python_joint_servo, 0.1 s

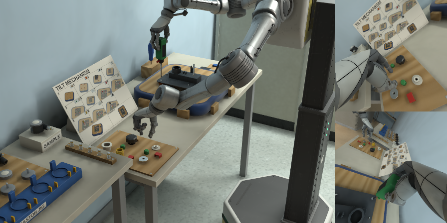R joints 56 22 -47 86 68 -69 -16, 674 50 268, -2 2 -100, 25 97 2, 35, tips 15 25 133, 27 76 135, 8 77 135, -11 47 60. L joints -13 77 -31 103 27 -22 51, 447 574 100, 0 0 -100, -100 -1 0, 15, tips 15 -29 134, 16 -72 135, 7 -47 80, -11 -43 71. Torso joints 869. Base. Camera -458 1999 1116, 43 -77 -48, -87 -49 0
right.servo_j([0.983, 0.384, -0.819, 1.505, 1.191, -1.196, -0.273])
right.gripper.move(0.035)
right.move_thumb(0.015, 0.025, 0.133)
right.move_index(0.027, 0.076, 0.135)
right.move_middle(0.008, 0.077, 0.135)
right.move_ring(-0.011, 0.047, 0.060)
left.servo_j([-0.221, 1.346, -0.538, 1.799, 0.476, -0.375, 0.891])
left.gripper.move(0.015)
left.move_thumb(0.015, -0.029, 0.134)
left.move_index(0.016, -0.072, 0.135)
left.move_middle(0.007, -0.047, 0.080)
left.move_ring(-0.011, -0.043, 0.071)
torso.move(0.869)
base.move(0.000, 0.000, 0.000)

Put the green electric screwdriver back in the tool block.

right.servo_j([0.986, 0.415, -0.797, 1.504, 1.193, -1.203, -0.252])
right.gripper.move(0.020)
right.move_thumb(0.021, 0.073, 0.110)
right.move_index(0.023, 0.050, 0.126)
right.move_middle(0.006, 0.053, 0.125)
left.servo_j([-0.220, 1.345, -0.539, 1.798, 0.475, -0.376, 0.890])
left.move_index(0.017, -0.072, 0.135)
left.move_middle(0.006, -0.047, 0.080)
left.move_ring(-0.011, -0.043, 0.072)
